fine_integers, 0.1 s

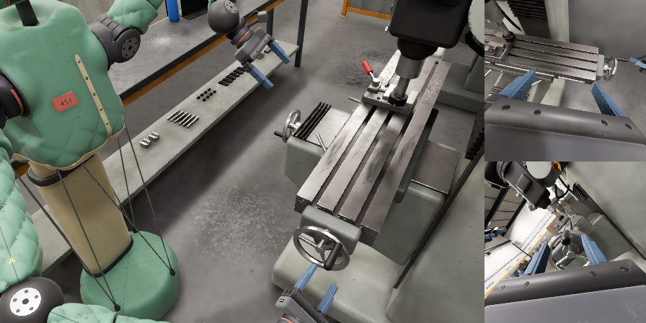R 997 -36 1162, 8 99 14, 82 1 -57, 62. L 656 324 1443, 75 17 -64, 7 -98 -17, 110. Camera 1060 -487 1958, -39 60 -69, 84 54 0
99656,-3552,116180,-13441,-6291,-8550,6200,65629,32435,144308,-26853,66,-12333,11000

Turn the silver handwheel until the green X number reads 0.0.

99831,193,116194,-13480,-5875,-8633,6200,66075,32564,144633,-26093,95,-13400,11000
